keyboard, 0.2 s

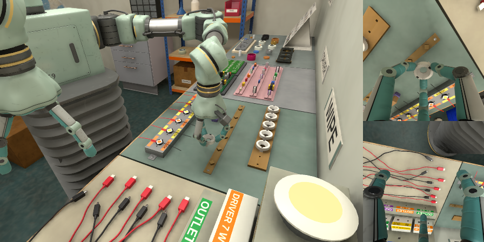R -261 247 309, 0 100 0, 73 0 69, 142, tips 0 -82 147, 71 41 147, -71 41 147. L 57 397 493, 1 100 0, -63 0 -78, 34, tips 0 25 146, 22 -13 146, -21 -12 146. Base. Camera 470, -3 56 83, 100 6 0

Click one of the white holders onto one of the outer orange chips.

L> a47 f1 w13 x15
